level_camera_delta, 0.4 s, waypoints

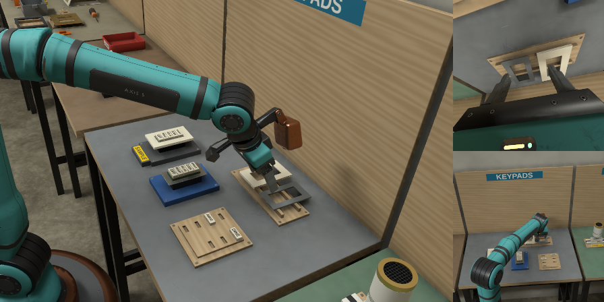R 111 592 786, 36 91 19, -46 0 89, 78. Camera 670, 2 55 83, 100 -4 0

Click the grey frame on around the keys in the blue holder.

R547516492501500498500
